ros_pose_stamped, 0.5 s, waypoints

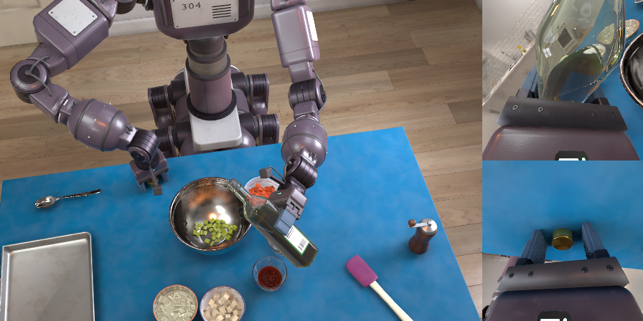R 564 -222 12, 0 0 -100, 38 -92 0, 62. L 872 77 189, 82 -57 -5, -40 -52 -75, 61. Camera 1526 -76 1431, -57 7 -82, 15 99 -2
right_pose: {position: {x: 0.5638, y: -0.2221, z: 0.0120}, orientation: {x: 0.981, y: 0.195, z: 0.000, w: 0.000}}
right_gripper: {position: 0.0620}
left_pose: {position: {x: 0.8722, y: 0.0766, z: 0.1893}, orientation: {x: -0.538, y: 0.482, z: -0.685, w: 0.087}}
left_gripper: {position: 0.0613}

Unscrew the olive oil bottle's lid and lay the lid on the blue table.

right_pose: {position: {x: 0.5626, y: -0.2224, z: 0.0427}, orientation: {x: 0.981, y: 0.195, z: 0.006, w: 0.000}}
left_pose: {position: {x: 0.8720, y: 0.0766, z: 0.1821}, orientation: {x: -0.504, y: 0.514, z: -0.681, w: 0.135}}
left_gripper: {position: 0.0514}
